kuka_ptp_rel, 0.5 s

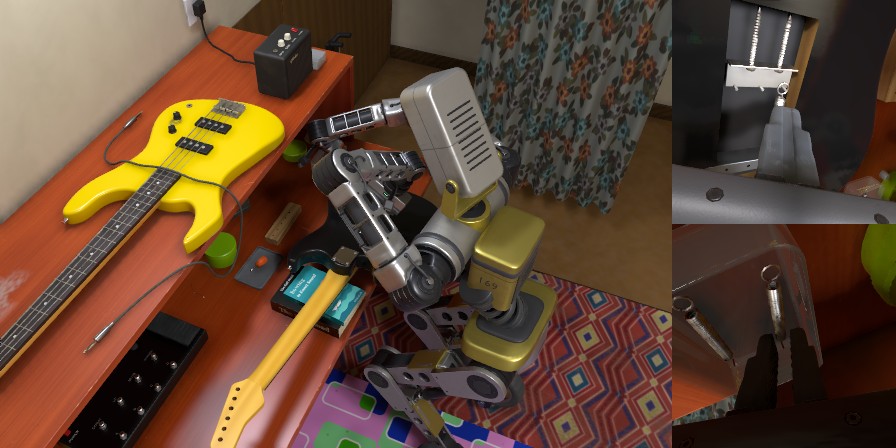R joints 94 22 -111 61 -112 85 130, 615 -279 22, 22 -54 -81, 97 10 20, 12. L joints 126 -9 -107 111 98 -79 28, 324 -49 93, 43 20 -88, 90 1 44, 0. Torso joints 220. Base. Camera -303 1009 1368, 39 -56 -73, -84 -55 -3

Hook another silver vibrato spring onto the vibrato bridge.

R: PTP_REL {A1 0.07, A2 -0.04, A3 -0.03, A4 0.03, A5 -0.04, A6 0.10, A7 0.04}
R: GRIP(0.0)
L: PTP_REL {A1 1.68, A2 1.42, A3 1.60, A4 -0.28, A5 1.48, A6 0.07, A7 -4.98}
L: GRIP(16.0)
